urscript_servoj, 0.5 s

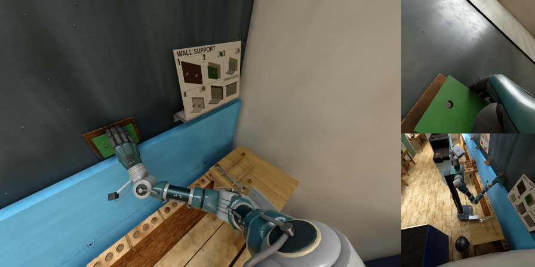R joints 31 16 -52 90 -101 -48 119, 650 32 1158, 99 16 0, 0 -1 100, 96, tips 15 -15 122, 21 101 125, 4 102 125, -13 102 122, -27 96 106. Torso joints 810. Base. Head -32 40. Camera 126 -47 1541, 65 -40 -65, -53 -85 0
servoj([0.5425, 0.2872, -0.9091, 1.5634, -1.7643, -0.8322, 2.0807])
rq_move(0)
set_thumb([0.015, -0.015, 0.122])
set_index([0.021, 0.101, 0.125])
set_middle([0.004, 0.102, 0.125])
set_ring([-0.013, 0.102, 0.122])
set_little([-0.027, 0.096, 0.106])
set_torso([0.810])
set_base([0.000, 0.000, 0.0000])
set_head([-0.5562, 0.6982])

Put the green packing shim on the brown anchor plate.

servoj([0.5511, 0.2820, -0.9095, 1.5498, -1.7654, -0.8308, 2.0865])
rq_move(24)
set_thumb([0.015, -0.009, 0.124])
set_index([0.021, 0.097, 0.126])
set_middle([0.004, 0.100, 0.125])
set_little([-0.028, 0.097, 0.106])
set_base([0.000, 0.000, 0.0001])
set_head([-0.5547, 0.6981])
